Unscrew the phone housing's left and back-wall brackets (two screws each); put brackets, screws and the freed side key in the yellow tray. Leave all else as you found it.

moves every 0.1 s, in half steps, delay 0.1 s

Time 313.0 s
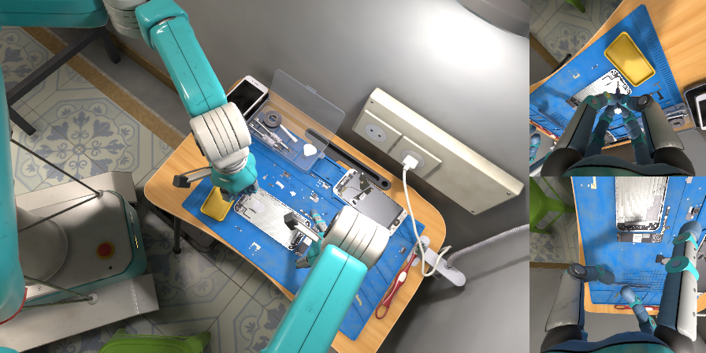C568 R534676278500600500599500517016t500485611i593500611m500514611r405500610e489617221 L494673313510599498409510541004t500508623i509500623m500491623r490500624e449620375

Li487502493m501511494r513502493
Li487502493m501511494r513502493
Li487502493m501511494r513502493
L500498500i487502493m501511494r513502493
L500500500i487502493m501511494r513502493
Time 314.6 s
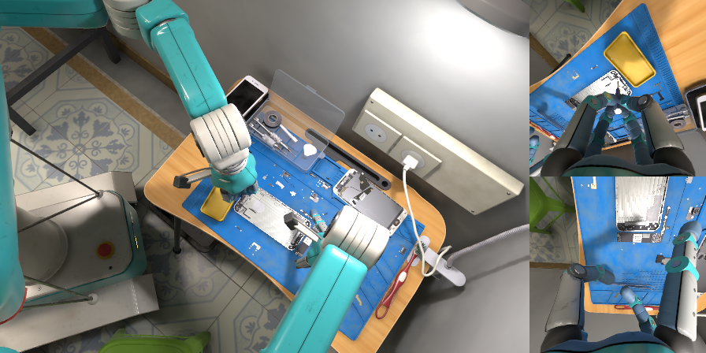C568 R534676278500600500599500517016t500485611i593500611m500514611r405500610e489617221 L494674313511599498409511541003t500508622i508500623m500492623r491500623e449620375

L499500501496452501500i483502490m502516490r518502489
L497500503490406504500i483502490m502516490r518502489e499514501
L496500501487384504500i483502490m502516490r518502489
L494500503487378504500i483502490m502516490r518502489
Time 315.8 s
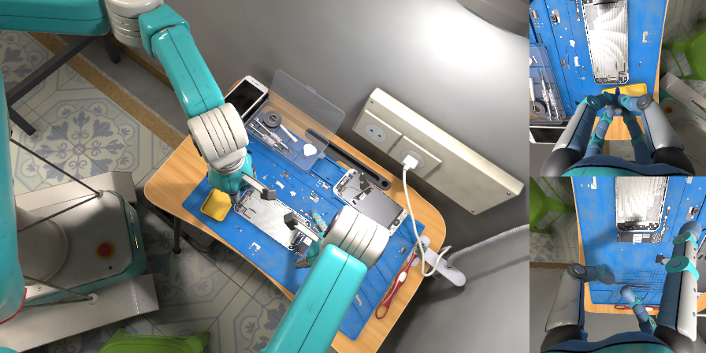C568 R534676278500600500599500517016t500485611i593500611m500514611r405500610e489616221 L492674313509600497523495403003t500508622i508500623m500492623r491500623e449626375

L499500496487378504500i483502490m502516490r518502489
L499500496487378504500i483502490m502516490r518502489e497522494
L499500496488378505500i483502490m502516490r518502489
L500500497490378504500i483502490m502516490r518502489
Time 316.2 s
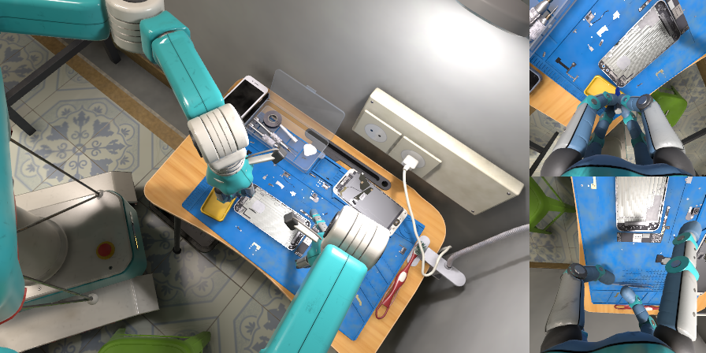C568 R534676278500600500599500517016t500485611i593500611m500514611r405500610e489616221 L492674312509600496590490457003t500508622i508500623m500492623r491500623e448629374

L503500497490378504500i483502490m502516490r518502489
L503500497487378504500i483502490m502516490r518502489
L501500499487378504500i483502490m502516490r518502489
L503500500488378505500i483502490m502516490r518502489e496526490
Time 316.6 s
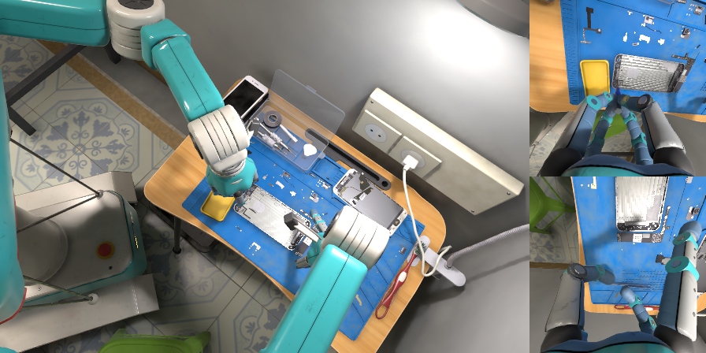C568 R534676278500600500599500517016t500485611i593500611m500514611r405500610e489616221 L493674312510599496590493543003t500508622i508500623m500492623r491500623e448632373

L503500500488378505500i483502490m502516490r518502489
L501498501490386504500i483502490m502516490r518502489
L500492503493428501500i483502490m502516490r518502489
L499488501497480500500i483502490m502516490r518502489
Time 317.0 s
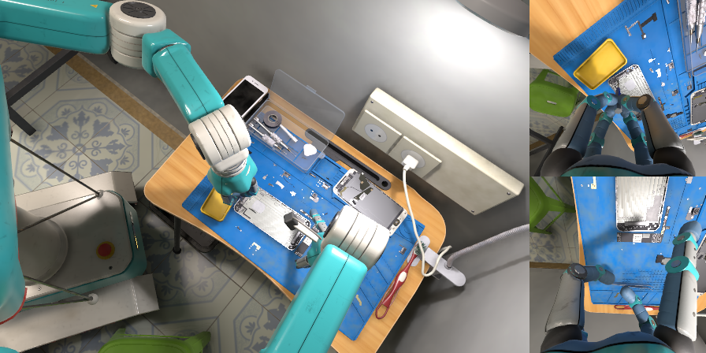C568 R534676278500600500599500517016t500485611i593500611m500514611r405500610e489616221 L493674312511599497529500596003t500508622i508500623m500492623r491500623e447636371

L499488499504542499500t500491495i485502491m502514492r515502491
L496492498509590498500t500493496i487502493m502511494r513502493
L494496500510612496500i487502493m502511494r513502493
L496498501512614495500i486502492m502512493r514502492
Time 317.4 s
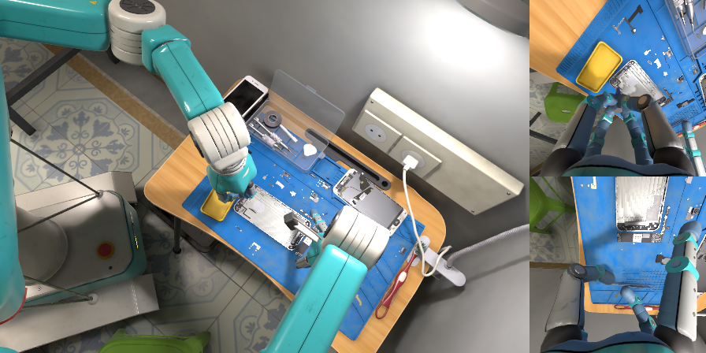C568 R534676278500600500599500517016t500485611i593500611m500514611r405500610e489616221 L493672312510599496563497577003t500509623i509500623m500491623r490500624e448635372

L497498500513614496500t500491495i485502491m502514492r516502491
L496496501513616496500t500490495i483502490m502516491r517502490
L496496501510616496500t500490494i483502489m502516490r518502489
L496498501510616496500i483502489m502516490r518502489
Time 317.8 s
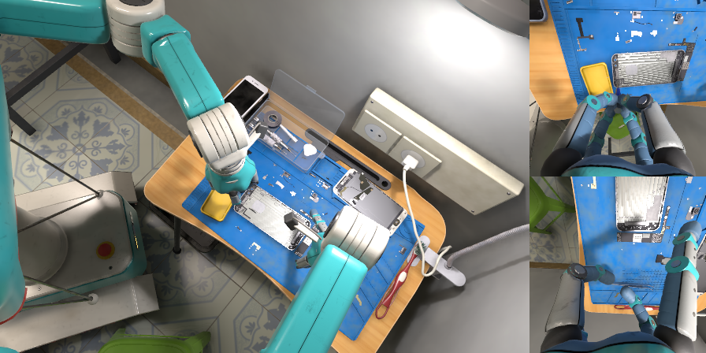C568 R534676278500600500599500517016t500485611i593500611m500514611r405500610e489616221 L492672312510599497600491503003t500508623i508500623m500492623r490500623e448630373

L497498503512614495500i483502489m502516490r518502489
L498496504512614495500i483502490m502516490r518502489
L498496504511616498500i483502490m502516490r518502489e500494503
L498498504511616498500i483502490m502516490r518502489
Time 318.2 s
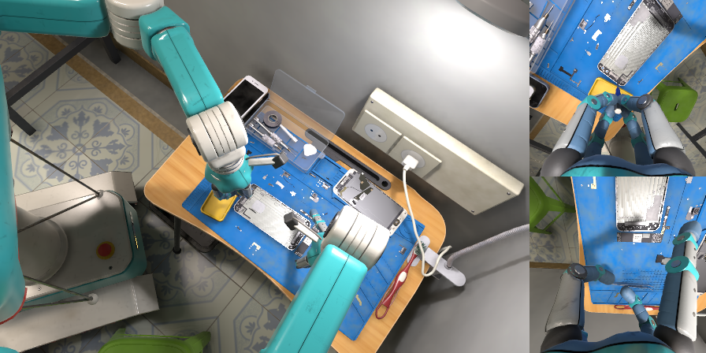C568 R534676278500600500599500517016t500485611i593500611m500514611r405500610e489616221 L492672313509600497568491427003t500508622i508500623m500492623r490500623e449627375

L500498503512616495500i483502489m502516490r518502489
L501496501512616495500i483502489m502516490r518502489
L501496501513616496500i483502489m502516490r518502489
L503496503510616496500i483502490m502516490r518502489
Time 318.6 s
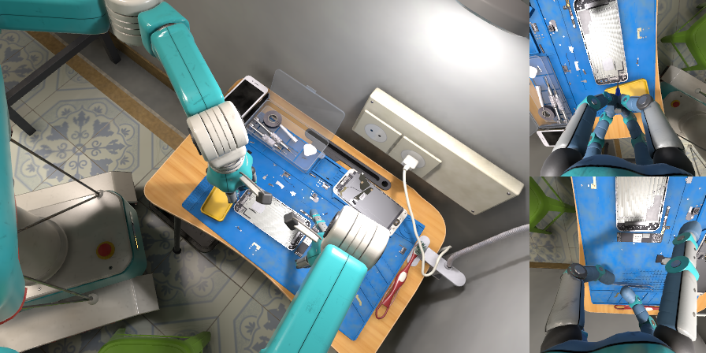C568 R534676278500600500599500517016t500485611i593500611m500514611r405500610e489616221 L492672313509600498489499401003t500508622i508500623m500492623r490500623e449625375

L501498501510614496500i483502490m502516490r518502489
L501496501512614495500i483502490m502516490r518502489
L503496500513616496500i483502490m502516490r518502489
L503496500513616496500i483502489m502516490r518502489
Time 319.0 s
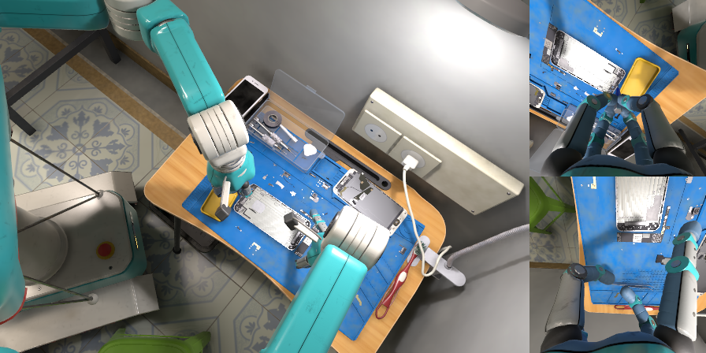C568 R534676278500600500599500517016t500485611i593500611m500514611r405500610e489616221 L493672314511599498419507442003t500508622i508500623m500492623r491500623e449623376

L502498496511616498500i483502489m502516490r518502489
L502496496510612496500i483502489m502516490r518502489
L500496497509590498500i483502490m502516490r518502489
L500496500506564497500i484502490m502516490r518502489
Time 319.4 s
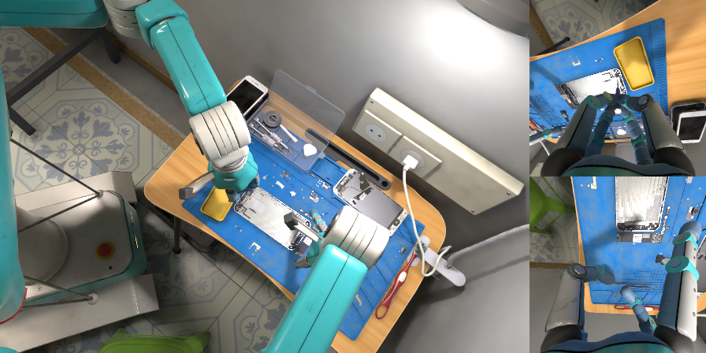C568 R534676278500600500599500517016t500485611i593500611m500514611r405500610e489616221 L494672313511599497403511521003t500508622i508500623m500492623r491500623e449620375

L500498500504534499500t500492496i486502492m502514492r516502491
L500498500501512499500t500493497i488502494m501511494r513502493
Li488502493m501511494r513502493
Lt500493496i487502493m502511494r513502493
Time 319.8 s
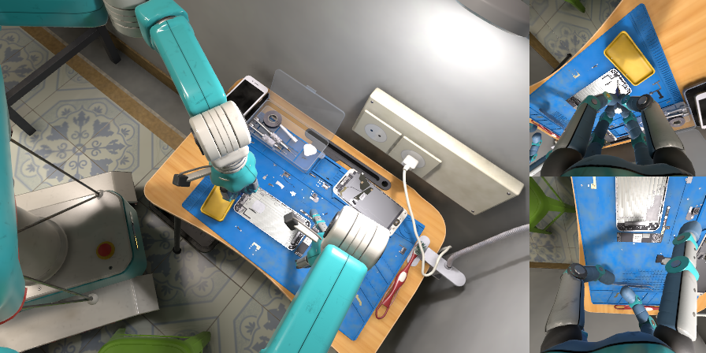C568 R534676278500600500599500517016t500485611i593500611m500514611r405500610e489616221 L494672313511599497410511542004t500509623i509500623m500492623r490500624e449620375

Li487502493m502511494r513502493
Li487502493m502511494r513502493
Li487502493m502511494r513502493
L496500498i487502493m502511494r513502493
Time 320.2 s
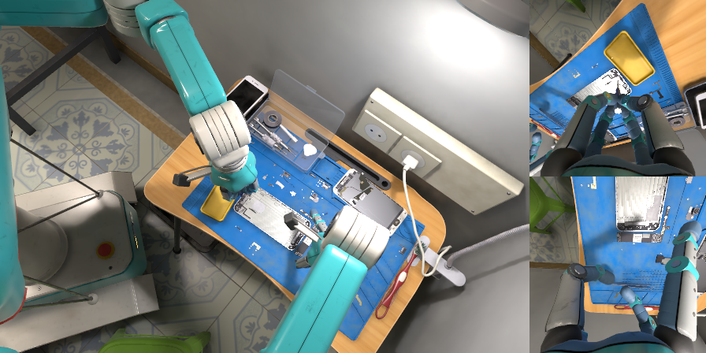C568 R534676278500600500599500517016t500485611i593500611m500514611r405500610e489616221 L494672313511599497410511542004t500509623i509500623m500491623r490500624e449620375

L496504498i487502493m502511494r513502493
L499506499i487502493m502511494r513502493
L499504499i487502493m502511494r513502493
L499502499i487502493m502511494r513502493
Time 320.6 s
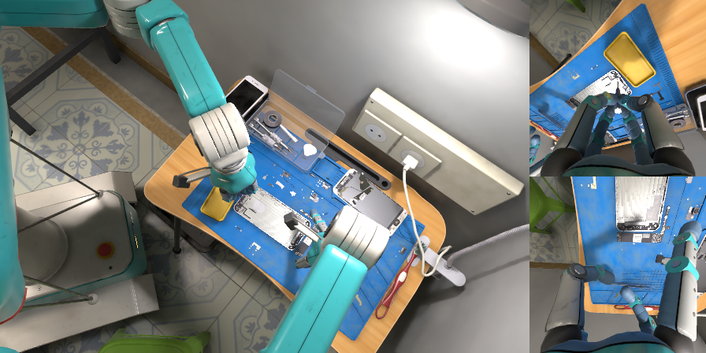C568 R534676278500600500599500517016t500485611i593500611m500514611r405500610e489616221 L494674313511599497410511541004t500509623i509500623m500491623r490500624e449621375

Li487502493m502511494r513502493
Lt500492496i486502492m502512493r514502492
Lt500491495i485502491m502514492r516502491
Lt500490495i483502490m502516491r517502490
Lt500490494i483502489m502516490r518502489
Li483502489m502516490r518502489
Li483502489m502516490r518502489
L499500501500492500500i484502490m502516490r518502489
L499500501496452501500i484502490m502516490r518502489
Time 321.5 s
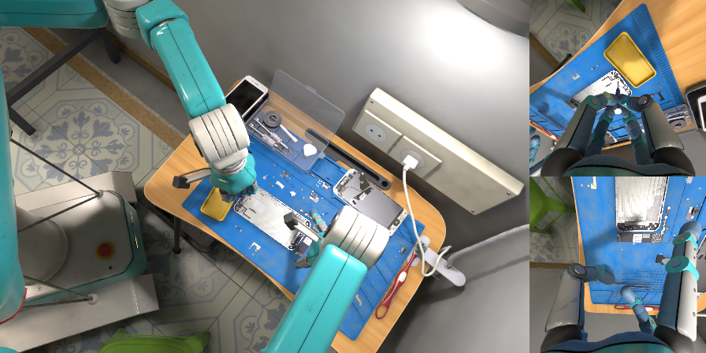C568 R534676278500600500599500517016t500485611i593500611m500514611r405500610e489616221 L494674313511599497409511541003t500508623i508500623m500492623r491500623e449621375

L497500503490406504500i484502490m502516490r518502489
L496500501488384505500i484502490m502516490r518502489e499516499
L496500501488378505500i484502490m502516490r518502489
L496500501487378504500i484502490m502516490r518502489
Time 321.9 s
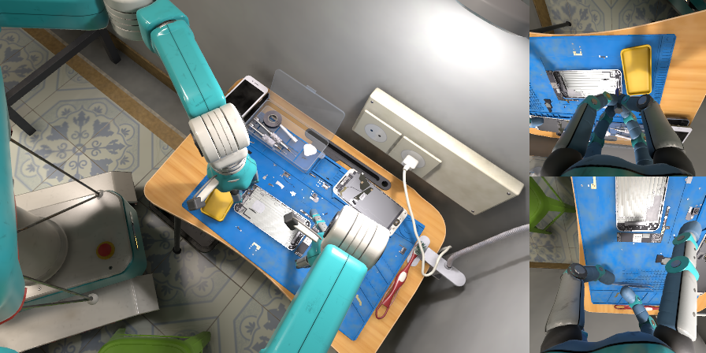C568 R534676278500600500599500517016t500485611i593500611m500514611r405500610e489616221 L493674313510599498403509476003t500508623i508500623m500492623r491500623e449622375

L496500501489378502500i484502490m502516490r518502489
L497500500488378505500i484502490m502516491r518502489
L496500498488378505500i484502490m502516491r518502489
L496500498487378504500i484502490m502516491r518502489e499520499
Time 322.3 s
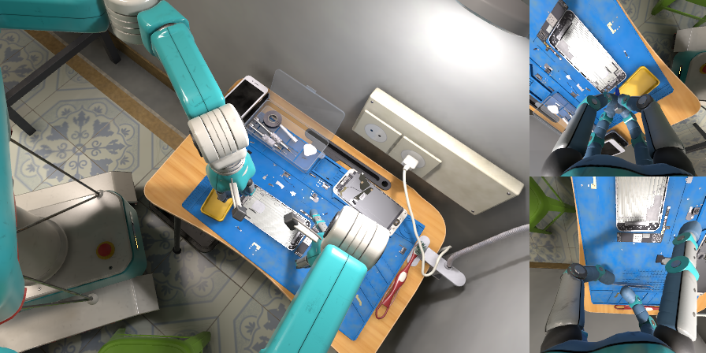C568 R534676278500600500599500517016t500485611i593500611m500514611r405500610e489616221 L493674313509600498458502409003t500508623i508500623m500492623r491500623e449624375

L496500496489378502500i484502490m502516490r518502489
L497500497488378505500i484502490m502516490r518502489
L499500496488380505500i484502490m502516490r518502489
L499500496487378504500i484502490m502516490r518502489
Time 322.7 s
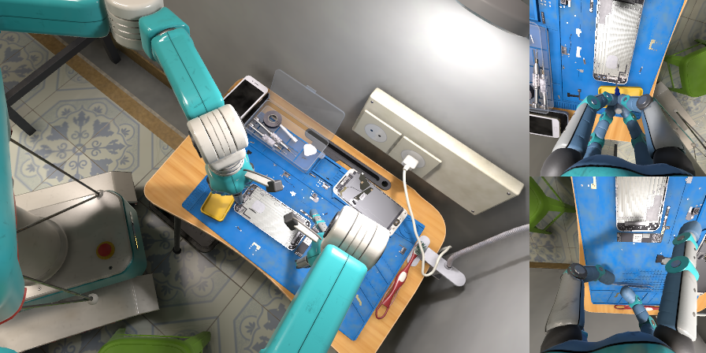C568 R534676278500600500599500517016t500485611i593500611m500514611r405500610e489616221 L492674313509600497544493410003t500508623i508500623m500492623r491500623e449627375

L499500496489378502500i484502490m502516490r518502489
L500500497488378505500i484502490m502516490r518502489e497522494
L501500499488378505500i484502490m502516490r518502489
L501500499488378505500i484502490m502516490r518502489
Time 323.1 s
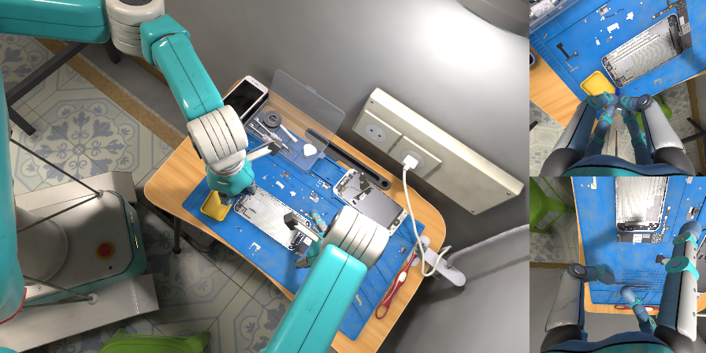C568 R534676278500600500599500517016t500485611i593500611m500514611r405500610e489616221 L492674312509600496597490478003t500508622i508500623m500492623r491500623e448630374

L503500497489378502500i484502490m502516490r518502489
L503500500489378502500i484502490m502516490r518502489
L503500500488378505500i484502490m502516490r518502489e495526491
L503500500488378505500i484503490m502516490r518502489
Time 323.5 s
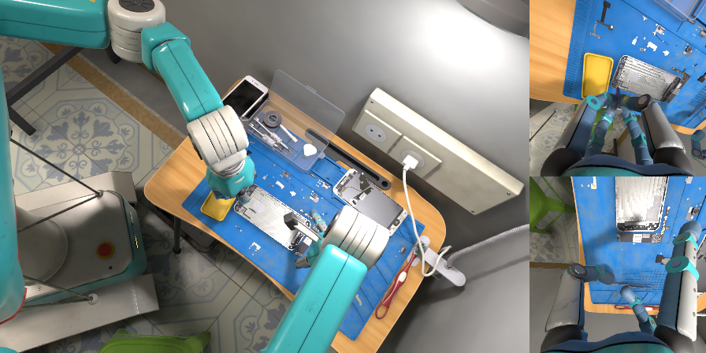C568 R534676278500600500599500517016t500485611i593500611m500514611r405500610e489616221 L493674312511599496578494562003t500508622i508500623m500492623r491500623e448634372

L501498501488386505500i484503490m502516490r518503489
L500492503493428501500i484503490m502516490r518503489
L499488501497480500500i484503490m502516490r518503489
L497488500504542499500t500491495i486502492m501513492r516502491
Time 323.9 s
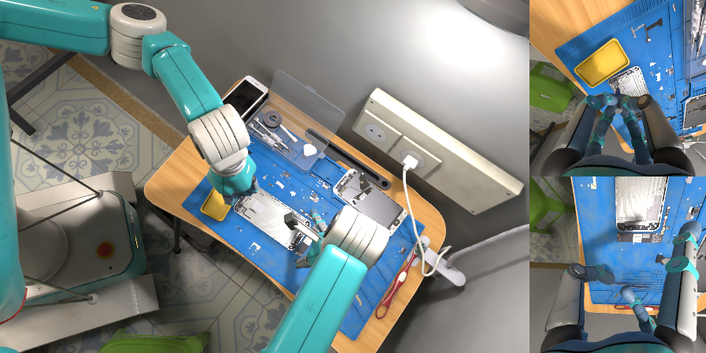C568 R534676278500600500599500517016t500485611i593500611m500514611r405500610e489617221 L493673312511599496525501597003t500508622i508500623m500492623r491500623e447637371

L497492500509590498500t500493496i489502494m501511494r513502493
L497496500512610495500i488502494m501511494r513502493
L497498500512614495500t500492496i487502493m501512493r514502492
L496496498513616496500t500491495i485502492m501514492r516502491
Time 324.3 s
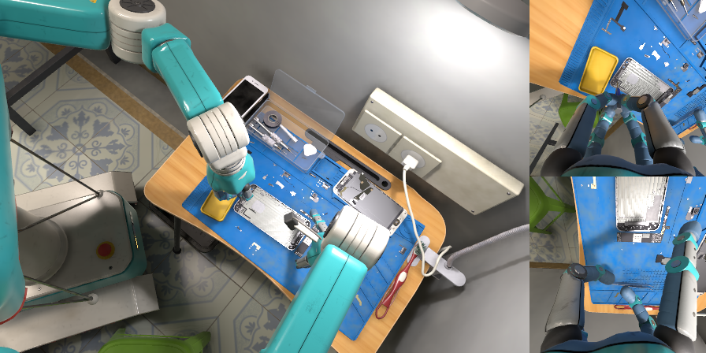C568 R534676278500600500599500517016t500485611i593500611m500514611r405500610e489616221 L493673312510599496578494563004t500509623i509500623m500491623r490500624e448634372

L494496500513616496500t500490494i484503490m502516490r517503489
L496498501510616496500i483503490m502516490r518503489
L497498503510616496500i483503490m502516490r518503489
L497498503512614495500i483503490m502516490r518503489e500492503
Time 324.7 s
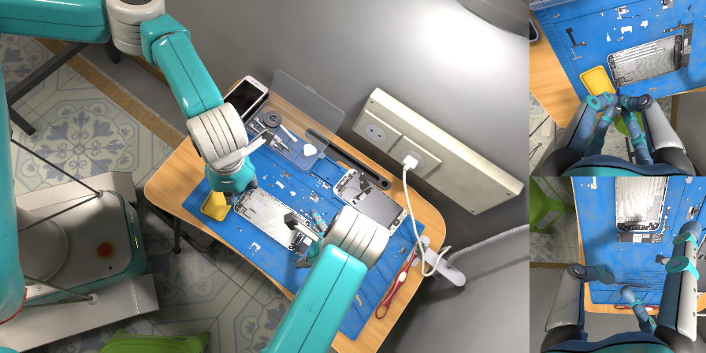C568 R534676278500600500599500517016t500485611i593500611m500514611r405500610e489617221 L492673312509599496598490482003t500508622i508500623m500492623r491500623e448630374

L497496503513614496500i483503490m502516490r518503489
L497496503513616496500i483503490m502516490r518503489
L498498504510616496500i483503490m502516490r518503489
L500498503510616496500i483503490m502516490r518503489
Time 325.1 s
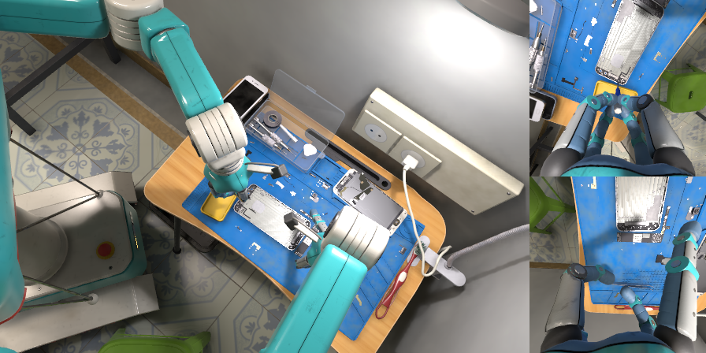C568 R534676278500600500599500517016t500485611i593500611m500514611r405500610e489616221 L492673313509600498551493414003t500508622i508500623m500492623r491500623e448627374

L500496503512616495500i483503490m502516490r518503489
L501496501513616496500i483503490m502516490r518503489
L503496503511614498500i483503490m502516490r518503489
L503498503510614496500i483503490m502516490r518503489
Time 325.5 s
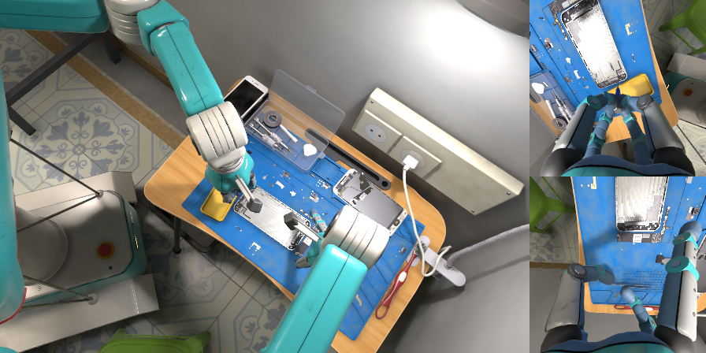C568 R534676278500600500599500517016t500485611i593500611m500514611r405500610e489616221 L492673313509600498469501405003t500508622i508500623m500492623r491500623e449624375

L501496501512616495500i483503490m502516490r518503489
L501496499512616495500i483503490m502516490r518503489
L501496499513616496500i483503490m502516490r518503489
L503498500513616496500i483503490m502516490r518503489
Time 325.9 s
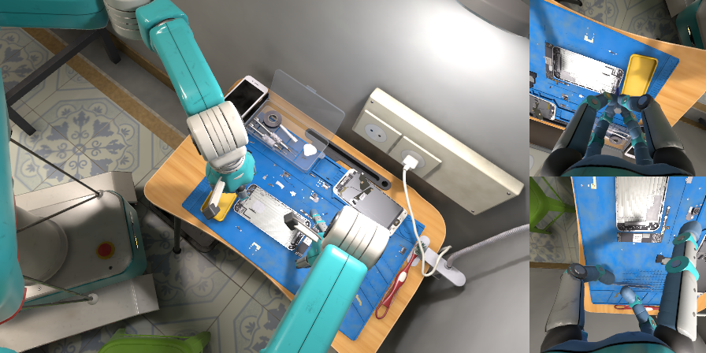C568 R534676278500600500599500517016t500485611i593500611m500514611r405500610e489616221 L493672314510599498408509461003t500508622i508500623m500492623r491500623e449622376

L503496497510612496500i483503490m502516490r518503489
L501496499509590498500i483503490m502516490r518503489
L499496499507564499500i483502490m502516490r518502489
L499498499504534499500t500491495i486502491m502514492r515502491
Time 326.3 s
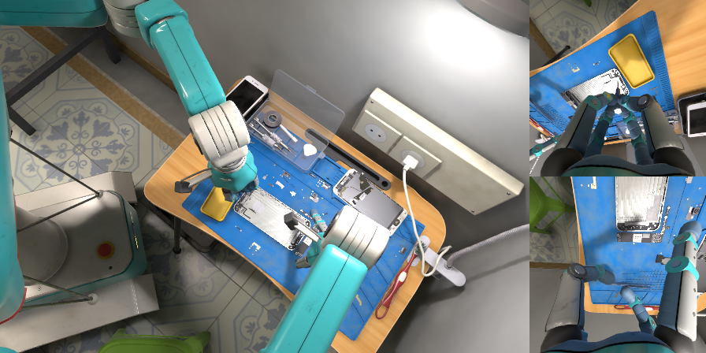C568 R534676278500600500599500517016t500485611i593500611m500514611r405500610e489616221 L493672313511599498406511532003t500508622i508500623m500492623r491500623e449620375

Lt500493496i488502493m502511494r513502493
Li487502493m502511494r513502493
L499496499500500500500i487502493m502511494r513502493
Li487502493m502511494r513502493
Li487502493m502511494r513502493
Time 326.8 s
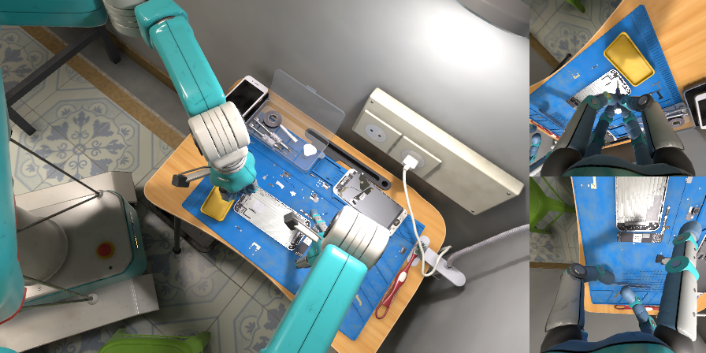C568 R534676278500600500599500517016t500485611i593500611m500514611r405500610e489616221 L493672313511599498410511542004t500509623i509500623m500491623r490500624e449620375

Li487502493m502511494r513502493
L500500500i487502493m502511494r513502493
L500504500i487502493m502511494r513502493
L499506499i487502493m502511494r513502493
L499504499i487502493m502511494r513502493
Li487502493m502511494r513502493
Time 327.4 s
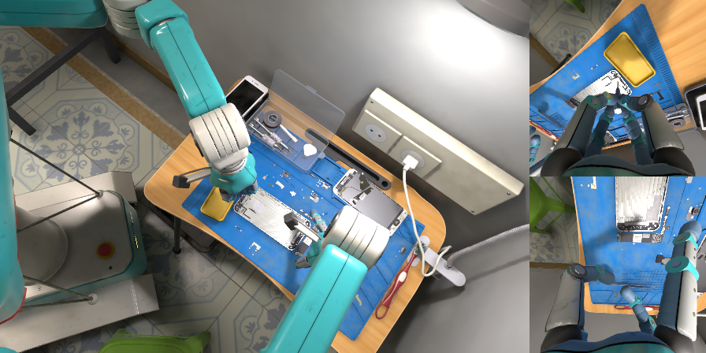C568 R534676278500600500599500517016t500485611i593500611m500514611r405500610e489616221 L494673313511599498410511542004t500509623i509500623m500491623r490500624e449620375

L500498500i487502493m502511494r513502493
Li487502493m502511494r513502493
Li487502493m502511494r513502493
Li487502493m502511494r513502493
Li487502493m502511494r513502493
Li487502493m502511494r513502493
L499494501i487502493m502511494r513502493
L499490501i487502493m502511494r513502493
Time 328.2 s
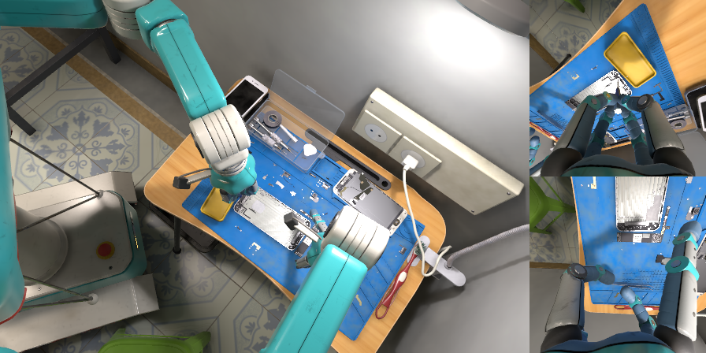C568 R534676278500600500599500517016t500485611i593500611m500514611r405500610e489616221 L494674313511599498410511542004t500509623i509500623m500491623r490500624e449621375

L500490500i487502493m502511494r513502493
Li487502493m502511494r513502493
Li487502493m502511494r513502493
Li487502493m502511494r513502493
Li487502493m502511494r513502493
Li487502493m502511494r513502493
Li487502493m502511494r513502493
Li487502493m502511494r513502493
L497500500i487502493m502511494r513502493
L499502499i487502493m502511494r513502493
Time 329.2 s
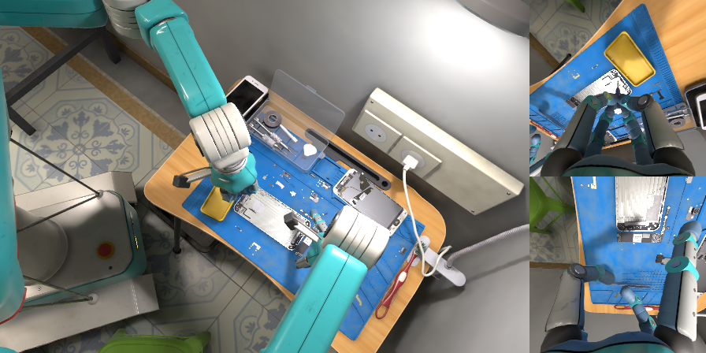C568 R534676278500600500599500517016t500485611i593500611m500514611r405500610e489616221 L494673313511599498410511542004t500509623i509500623m500491623r490500624e449620375

L500504500i487502493m502511494r513502493
Li487502493m502511494r513502493
Li486502492m502512493r514502492
Lt501491495i485502491m502514492r516502491
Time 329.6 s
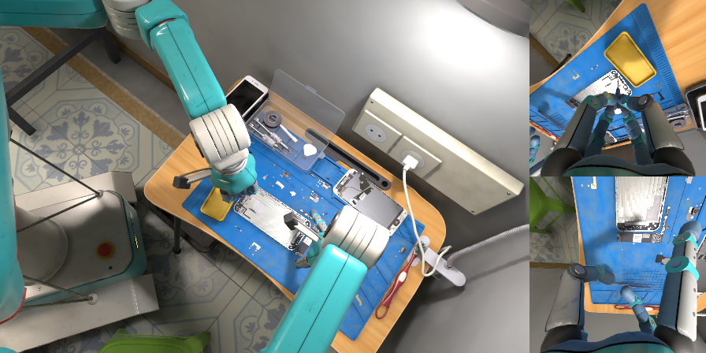C568 R534676278500600500599500517016t500485611i593500611m500514611r405500610e489616221 L494674313511599498410511542004t500509622i509500623m500491623r490500624e449620375

Lt501490495i483502490m502516491r517502490
Li483502489m502516490r518502489
Li483502489m502516490r518502489
Lt501490494i483502490m502516490r518502489
Li484502490m502516490r518502489
L499500501500492500500i484502490m502516490r518502489e500512500
L499500501496452501500i484502490m502516490r518502489
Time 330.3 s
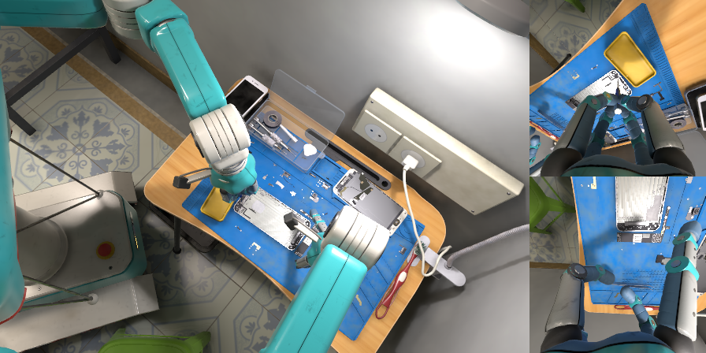C568 R534676278500600500599500517016t500485611i593500611m500514611r405500610e489616221 L494674313511599498410511542003t500508623i508500623m500492623r491500623e449620375

L497500503490406504500i484502490m502516490r518502489
L496500501487384504500i484502490m502516490r518502489
L496500501489380502500i484502490m502516490r518502489
L496500501490378504500i484502490m502516490r518502489
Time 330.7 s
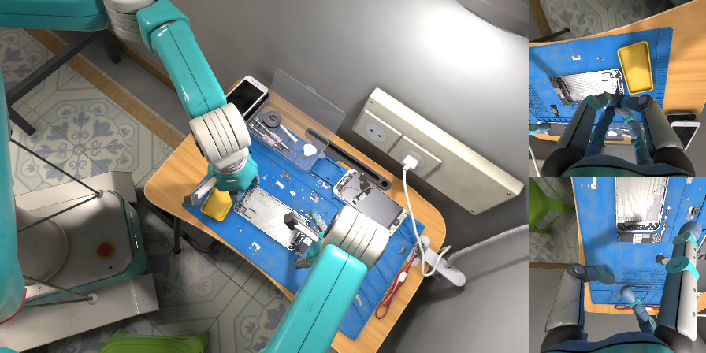C568 R534676278500600500599500517016t500485611i593500611m500514611r405500610e489616221 L493674313510599498401510486003t500508623i508500623m500492623r491500623e449623375

L496500501488378505500i484502490m502516490r518502489
L494500500487380504500i484502490m502516490r518502489
L494498500487380504500i484502490m502516490r518502489
L496498498487378504500i484502490m502516490r518502489e499520499
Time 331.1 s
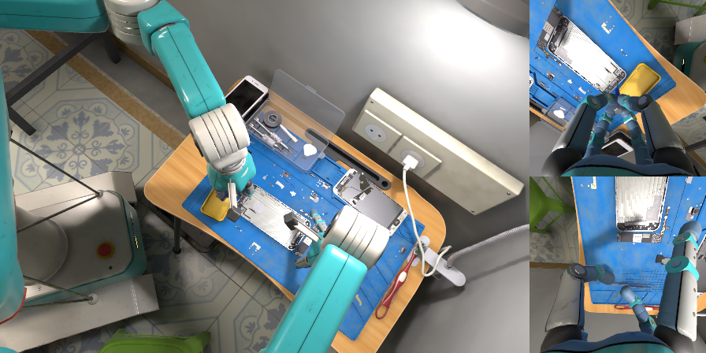C568 R534676278500600500599500517016t500485611i593500611m500514611r405500610e489616221 L493674313510600498448503414003t500508623i508500623m500492623r491500623e449624375

L497498497490378504500i484502490m502516490r518502489
L496498496490380504500i484502490m502516490r518502489
L496498496487380504500i484502490m502516490r518502489
L497498497487380504500i484502490m502516490r518502489
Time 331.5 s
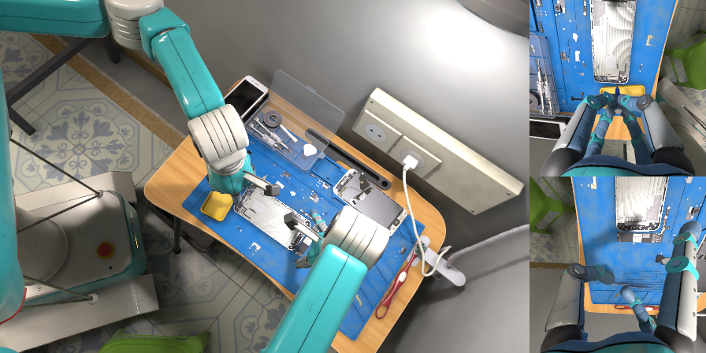C568 R534676278500600500599500517016t500485611i593500611m500514611r405500610e489616221 L492674313509600498534495406003t500508623i508500623m500492623r491500623e449627374

L500498494488380505500i484502490m502516490r518502489
L502498496490380504500i484502490m502516490r518502489e499520490
L500498497490380504500i484502490m502516490r518502489
L502498496487380504500i484502491m502516491r518502489
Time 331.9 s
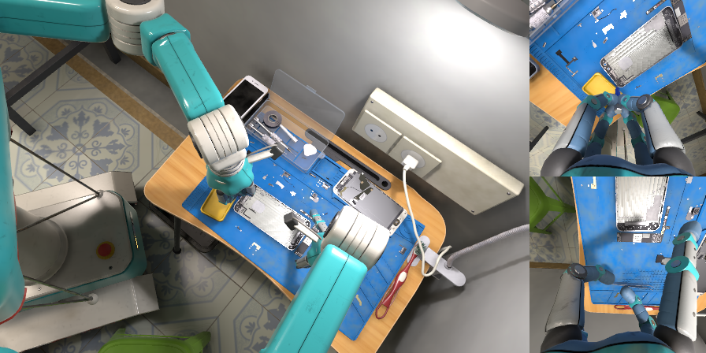C568 R534676278500600500599500517016t500485611i593500611m500514611r405500610e489616221 L492674312509600497594490468003t500508623i508500623m500492623r491500623e448631373

L503498497487378504500i484502491m502516491r518502489
L503498500488378505500i484502491m502516491r518502489
L503498500490380504500i483502490m502516490r518502489
L501498499489380502500i483502490m502516490r518502489e495524488
